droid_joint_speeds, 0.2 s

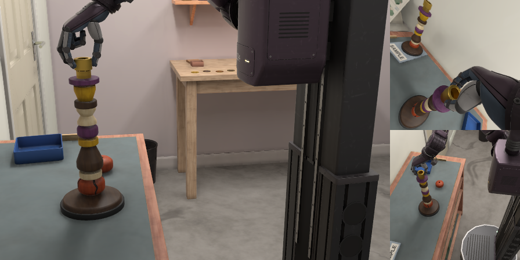R joints 132 16 -120 114 -98 58 -87, 471 30 1192, 0 0 -100, 99 12 -1, 28, tips 14 19 104, 20 59 105, 5 60 105, -8 34 50, -17 33 45. Torso joints 771. Base. Camera 477 1033 1359, -22 -93 -30, -97 23 0

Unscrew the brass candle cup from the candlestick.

[-0.37, 0.62, 0.22, -0.10, 0.37, -0.88, -2.54, 0.83, 0.000, 0.000, 0.000, 0.000, 0.000, 0.000, 0.001, -0.005, 0.000, 0.000, 0.002, -0.005, 0.001, 0.000, -0.005, 0.000, 0.000, 0.000, 0.00]
